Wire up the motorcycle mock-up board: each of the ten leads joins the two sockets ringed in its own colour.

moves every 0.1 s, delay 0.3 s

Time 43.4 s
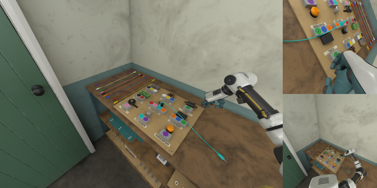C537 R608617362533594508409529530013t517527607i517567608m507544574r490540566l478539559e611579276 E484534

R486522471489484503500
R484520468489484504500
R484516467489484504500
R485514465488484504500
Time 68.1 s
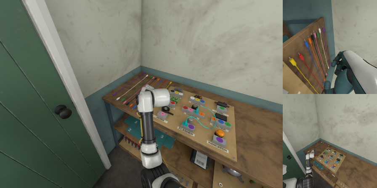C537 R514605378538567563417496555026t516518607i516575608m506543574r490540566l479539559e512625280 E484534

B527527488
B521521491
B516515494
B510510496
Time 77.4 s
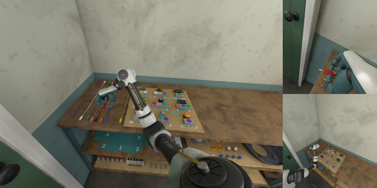C536 R451598352484595472401483498001t517535605i520557607m506545563r490542556l478541551e519609320 E459534

R503455464507498506500i497488493
R505456464507498506500
R508456464508498506500t504512494i501489494
R510459468510500506500t503514493i502488493
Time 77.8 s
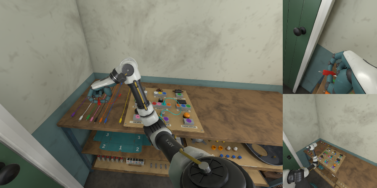C536 R452582340478596480403476493001t516535606i520556608m506545563r490543556l478541551e519606322 E459534

R512467480512504505500t503514492
R513478498513508503500i502487492
R512495522511511501500
R511511539508513498500t503514493i502488493
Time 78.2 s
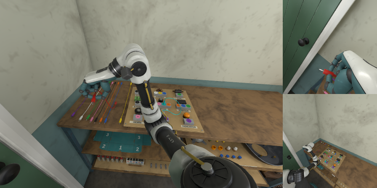C536 R456565328470595495405470491001t517535606i520556608m506545563r490543556l478541551e519601326 E459534

R512520546507514496500t502510495i502491495
R513522545507514496500t502512494i502490494
R514523543508514496500t502513493i503488493
R516524542508514495500t502514492i503487492
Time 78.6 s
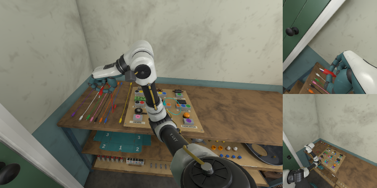C536 R461568343473595514404472504001t518535606i519556608m506545563r490543556l478541551e526601326 E459534

R518525541508514494500
R519526539508514494500t502514493
R521526538508514493500
R522526537509514493500
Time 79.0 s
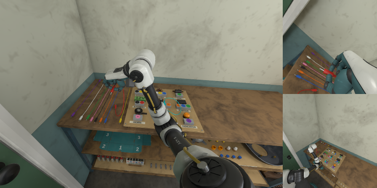C536 R470580364485594530405478523001t518535606i519556608m506545563r490543556l478541551e532606323 E459534

R524527537509514492500
R525528536509514492500
R526528534509514491500
R527528533510514490500
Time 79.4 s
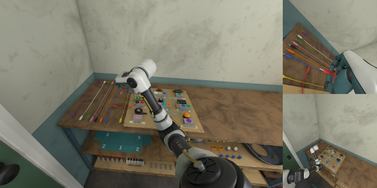C536 R479590379500591540409483537001t518535606i519556608m506545563r490543556l478541551e537611319 E459534

R528528531510514490500
R528528528510513489500
R528527526510512488500
R528526524509512488500
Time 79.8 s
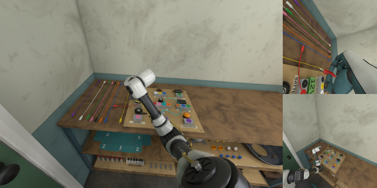C536 R492602394521584550416489553001t518535606i519556608m506545563r490543556l478541551e539616314 E459534

R528525522509511488500
R524525517508510489500
R513526509505506493500
R503525501
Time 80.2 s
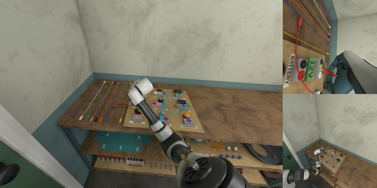C536 R506615407546570555426496567001t518535606i519556608m506545563r490543556l478541551e540620309 E459534

R500520498t501511494i502490494
R500512498t500507497i501493497
Rt501506497i501494497
R499500499
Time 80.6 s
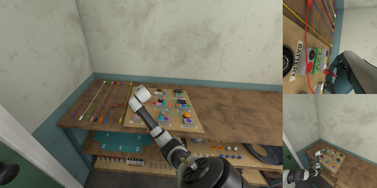C536 R509624408550567555429497570001t518535606i519556608m506545563r490543556l478541551e540624305 E459534

hold
hold
R501502498
R501507498501499501500
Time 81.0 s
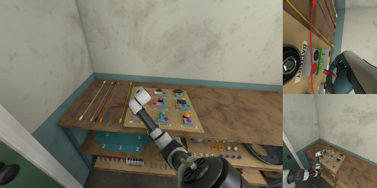C536 R508626408550567555428497570002t518534606i518556608m506545563r490543556l478541551e540624304 E459534

R501508498
R500505498500500500500
R499501498
R498499498
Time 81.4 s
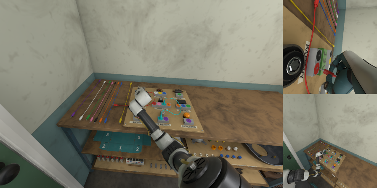C536 R509629408549567556428495569002t518534606i518557608m506545563r490543556l478541551e541625303 E459534

R499499497
R499499496
R499499496
R499499496
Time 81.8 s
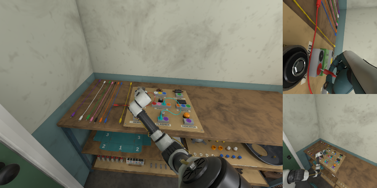C536 R508630407550567555428496569002t518534606i518557608m506545563r490543556l478541551e541626302 E459534

R498499496
R497499496
R496499496t501508497i502492495
R496500496t501509496i502491494
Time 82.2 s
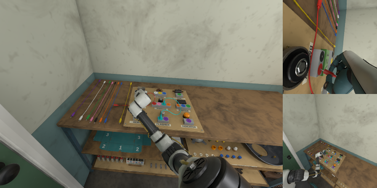C536 R508630406550567555428496569002t518535606i518557608m506545563r490543556l478541551e540626302 E459534

R495501496t501511495i502489493
R496501496t501512494i502488492
R497501496t502513493i503487491
Rt503514493i503486491
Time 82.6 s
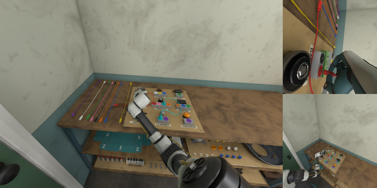C536 R506630406550567556428496569002t517535606i518557608m506545563r490543556l478541551e539627301 E459534

hold
Rt503513493i503487492
Rt503514493i503486492
Rt504522487i505479485m500500501
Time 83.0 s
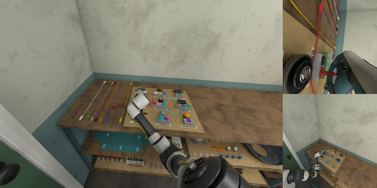C536 R505630405550567555428496569002t517535606i518557609m506545563r490543556l478541551e538627301 E459534

R501499500t505528481i506474479
R501502500t505528480i507474478
R501506500i507473477
R501509499t506528479m500500499
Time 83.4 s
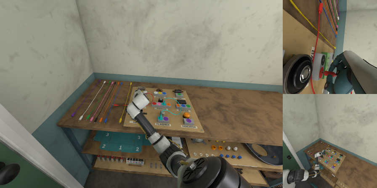C536 R506630405550567555428496569001t516535606i518557609m506545563r490543556l478541551e538627301 E459534

R501512499
R502512499
R503513499
R502513500
